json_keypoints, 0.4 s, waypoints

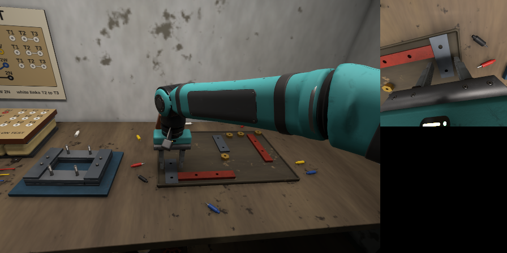R 552 493 39, 0 0 -100, -25 97 0, 50. Camera 53 405 465, 87 6 -48, 11 -99 7
{"arm": {"points": [552.3, 492.9, 158.9, 561.1, 458.8, 38.9, 543.6, 526.9, 38.9]}}

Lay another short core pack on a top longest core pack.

{"arm": {"points": [550.3, 493.6, 140.9, 559.7, 459.1, 21.1, 542.8, 527.3, 20.7]}}
